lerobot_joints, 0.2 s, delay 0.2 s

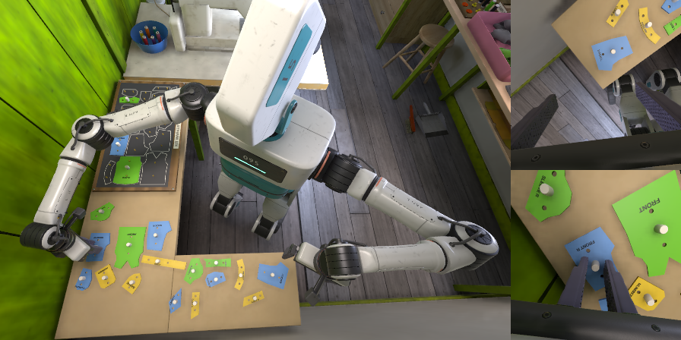R joints 80 46 -86 64 -95 85 25, 565 -378 23, 0 0 -100, 13 99 0, 26. L joints 143 70 -121 134 -65 93 -121, 301 279 200, 0 0 -100, 0 -100 0, 128. Torso joints 302. Base. Camera 426 100 958, -39 -12 -91, -46 88 9
{"right_j1.pos": 80.4, "right_j2.pos": 46.3, "right_j3.pos": -85.6, "right_j4.pos": 64.4, "right_j5.pos": -94.8, "right_j6.pos": 85.1, "right_j7.pos": 25.3, "right_grip.pos": 21, "left_j1.pos": 142.6, "left_j2.pos": 70.3, "left_j3.pos": -121.4, "left_j4.pos": 133.6, "left_j5.pos": -65.4, "left_j6.pos": 92.8, "left_j7.pos": -120.8, "left_grip.pos": 100, "t1.pos": 302.2, "forward.pos": 0.0, "left.pos": 0.0, "turn_left.pos": 0.0}

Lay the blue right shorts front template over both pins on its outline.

{"right_j1.pos": 80.5, "right_j2.pos": 46.2, "right_j3.pos": -85.5, "right_j4.pos": 64.1, "right_j5.pos": -94.8, "right_j6.pos": 85.1, "right_j7.pos": 25.1, "right_grip.pos": 7, "left_j1.pos": 142.6, "left_j2.pos": 70.3, "left_j3.pos": -121.4, "left_j4.pos": 133.6, "left_j5.pos": -65.4, "left_j6.pos": 92.8, "left_j7.pos": -120.8, "left_grip.pos": 100, "t1.pos": 302.2, "forward.pos": 0.1, "left.pos": 0.1, "turn_left.pos": 0.0}
